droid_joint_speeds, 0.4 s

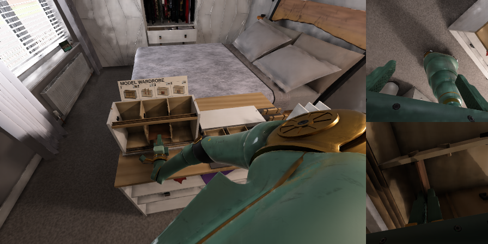R joints 42 14 -102 46 2 -106 82, 535 -287 856, 81 -58 0, 0 0 100, 5. L joints 92 61 -85 120 129 -114 97, 390 269 1133, 0 0 -100, 0 -100 0, 110. Torso joints 444. Base. Head -43 46. Camera 94 -55 1482, 51 -47 -72, -68 -73 0

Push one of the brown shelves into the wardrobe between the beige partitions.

[0.01, -0.03, -0.02, -0.10, -0.02, 0.07, 0.01, 1.00, 0.00, 0.00, 0.00, -0.01, 0.00, 0.00, 0.00, 0.00, 0.000, 0.000, 0.000, 0.000, 0.00, 0.00]
